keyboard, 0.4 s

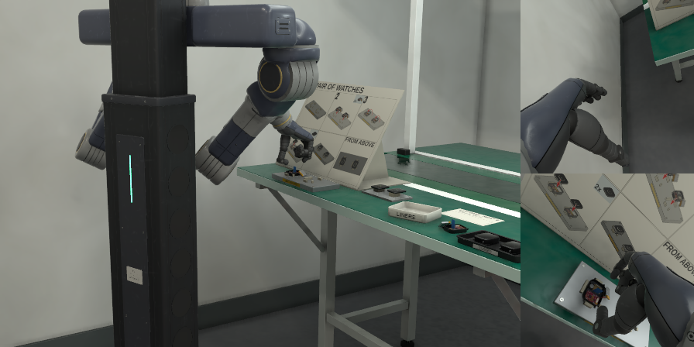R 102 365 1849, 0 100 0, 84 0 54, 31, tips 16 15 108, 16 79 108, 6 43 74, -10 40 65, -21 39 59. L -279 271 1998, 0 100 0, -58 0 -81, 96, tips 15 12 123, 21 -106 124, 4 -106 125, -13 -107 122, -28 -104 102. Base. Camera 411, 0 21 98, 100 0 0

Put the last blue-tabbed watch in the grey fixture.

R> r1 w1
